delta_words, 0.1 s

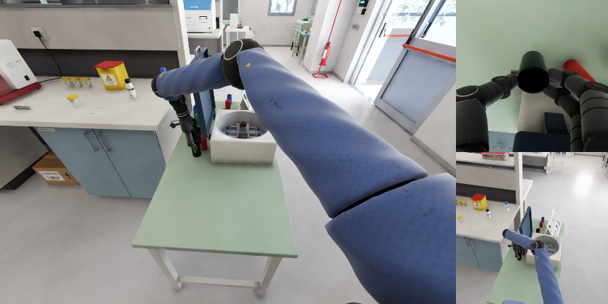R -178 612 789, 21 98 -1, -2 1 100, 42, tips 0 -33 176, 15 34 178, -15 29 178. Base. Head -11 40. Camera 738, 0 65 76, 100 0 0

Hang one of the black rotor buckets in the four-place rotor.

R left 3 up 21 near 23 tipaway 1 ccw 6 close 15t500513497i500488497m500490497 B500500500 E501500
